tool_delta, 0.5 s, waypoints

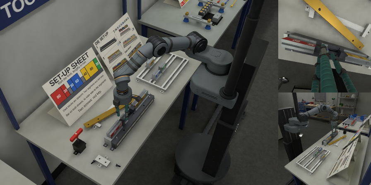R -83 1344 1078, 0 100 0, -48 0 88, 47. Base. Camera 2295, 0 73 68, 100 0 0

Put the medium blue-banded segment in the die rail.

R428547459500501512515
